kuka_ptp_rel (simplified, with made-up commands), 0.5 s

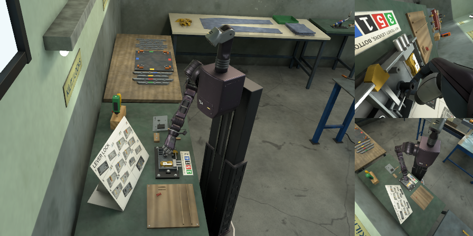R joints -42 36 -20 116 -1 -20 -24, 220 -171 38, 40 -24 -89, 51 86 0, 5, tips 13 27 104, 13 52 105, 6 38 53, -8 36 47, -18 35 43. Torso joints 927. Base. Camera 1017 941 1270, -50 -64 -58, -82 57 7

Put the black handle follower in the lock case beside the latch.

PTP_REL {A1 0.30, A2 -0.19, A3 -0.20, A4 -0.61, A5 -0.05, A6 0.32, A7 -0.05}
GRIP(0.0)
SET_thumb({thumb_x 0.0, thumb_y -4.2, thumb_z 2.3})
SET_index({index_x -1.3, index_y 3.8, index_z 1.9})
